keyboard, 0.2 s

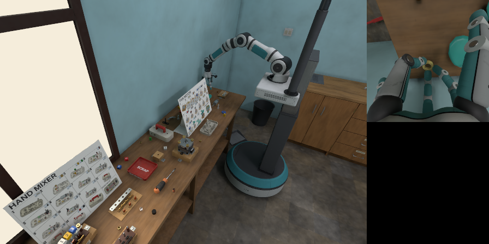R 250 904 1847, 0 100 0, -100 0 -1, 21, tips 0 -18 147, 106 -34 135, 11 15 147, -11 16 147, -106 -35 135. Base. Camera 958, 1 60 80, 100 -2 0

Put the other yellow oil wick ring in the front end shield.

> r2 x16
